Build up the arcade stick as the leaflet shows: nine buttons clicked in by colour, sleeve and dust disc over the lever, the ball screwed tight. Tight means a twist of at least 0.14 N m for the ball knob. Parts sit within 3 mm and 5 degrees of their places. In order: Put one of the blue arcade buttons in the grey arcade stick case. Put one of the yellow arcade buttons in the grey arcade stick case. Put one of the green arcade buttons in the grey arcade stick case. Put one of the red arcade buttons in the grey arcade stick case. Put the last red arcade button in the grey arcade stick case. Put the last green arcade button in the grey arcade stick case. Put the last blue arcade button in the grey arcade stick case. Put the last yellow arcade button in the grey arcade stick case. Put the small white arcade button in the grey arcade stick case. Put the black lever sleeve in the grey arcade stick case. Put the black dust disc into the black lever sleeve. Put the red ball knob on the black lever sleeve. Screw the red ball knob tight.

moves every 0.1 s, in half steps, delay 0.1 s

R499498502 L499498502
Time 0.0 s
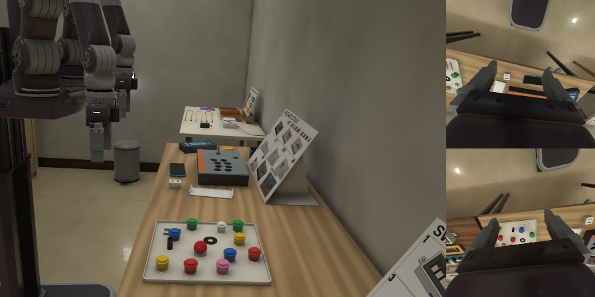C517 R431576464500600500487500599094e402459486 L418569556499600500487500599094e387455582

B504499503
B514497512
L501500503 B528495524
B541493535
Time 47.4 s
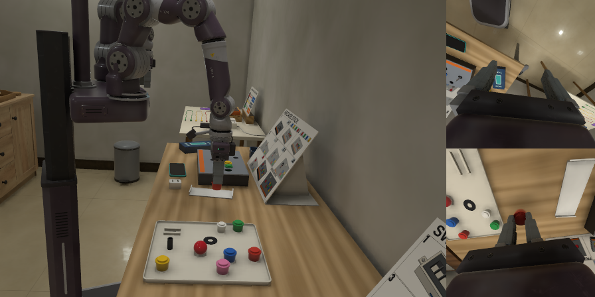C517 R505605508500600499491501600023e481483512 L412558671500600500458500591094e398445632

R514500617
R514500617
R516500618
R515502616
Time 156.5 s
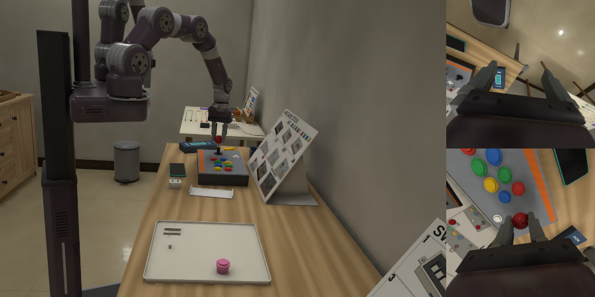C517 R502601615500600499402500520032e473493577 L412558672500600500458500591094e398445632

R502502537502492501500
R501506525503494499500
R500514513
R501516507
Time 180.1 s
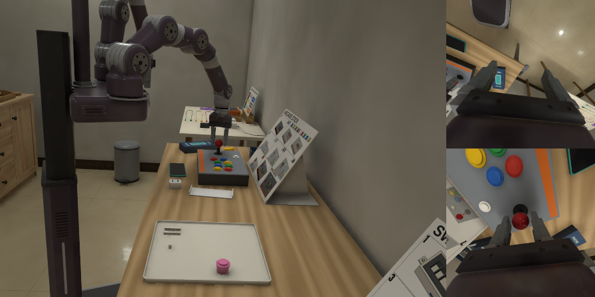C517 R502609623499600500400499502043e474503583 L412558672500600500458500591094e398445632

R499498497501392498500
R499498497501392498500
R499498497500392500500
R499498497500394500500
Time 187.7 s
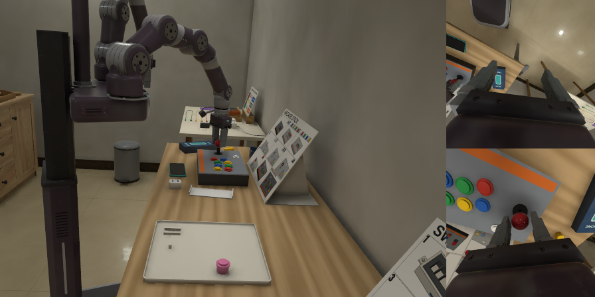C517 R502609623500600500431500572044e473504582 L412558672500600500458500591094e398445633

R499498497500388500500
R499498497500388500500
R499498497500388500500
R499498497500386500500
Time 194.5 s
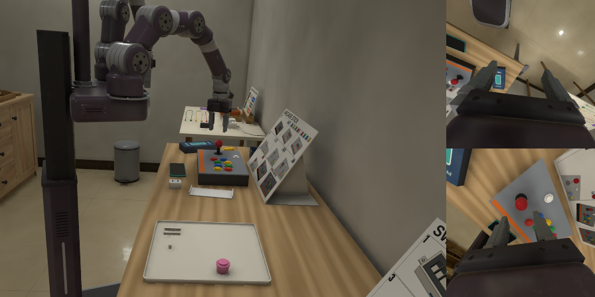C517 R499591619501600500595500468051e470489578 L412558672500600499458501591094e398444633

R452458435
R458470445
R471482460
R483488476
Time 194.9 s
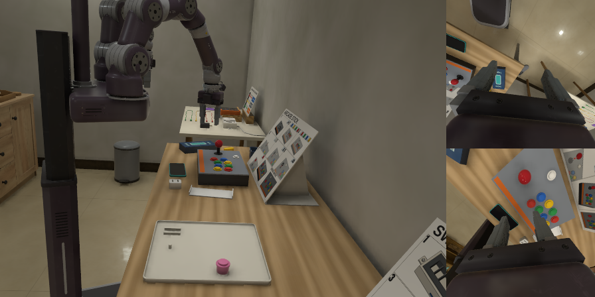C517 R490583607501600501595500468051e463475569 L412558671500600499458500591094e398445633

R491494487
hold
hold
hold
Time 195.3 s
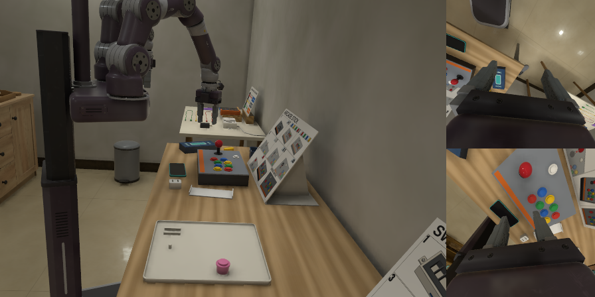C517 R489582605500600500595500468051e462473567 L412558672500600500458500591094e398445633

hold
hold
hold
hold
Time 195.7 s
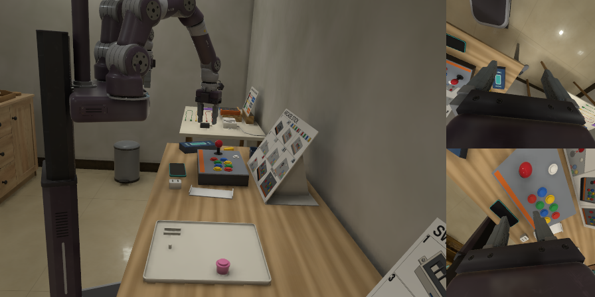C517 R489582605500600500595500468051e462473567 L412558672500600500458500591094e398445633

hold
hold
hold
hold
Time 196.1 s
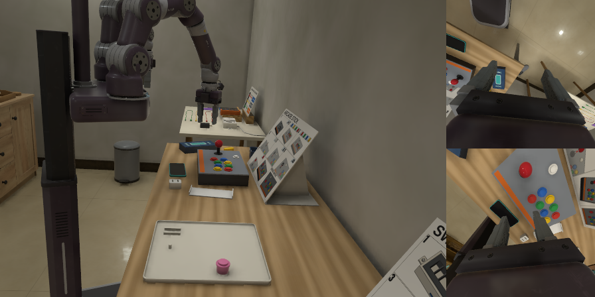C517 R489582605500600500595500468051e462473568 L412558672500600500458500591094e398445633

done
